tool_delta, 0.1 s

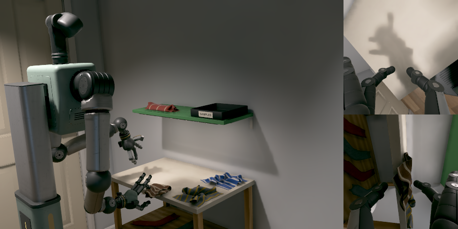R -163 703 1675, 71 13 69, 9 -99 9, 57, tips 0 -38 145, 23 101 131, 0 36 146, -23 99 132. L -245 599 1949, 25 94 23, -9 26 -96, 25, tips 0 22 145, 23 -103 129, 0 -20 147, -23 -103 129. Base. Camera 701, -1 18 98, 100 6 0

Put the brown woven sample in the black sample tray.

R501500507500500500501t500499500i500502498m500501500r500502498 L500500500500500500499t500501501i500500500m500500500r500500500 B500500500
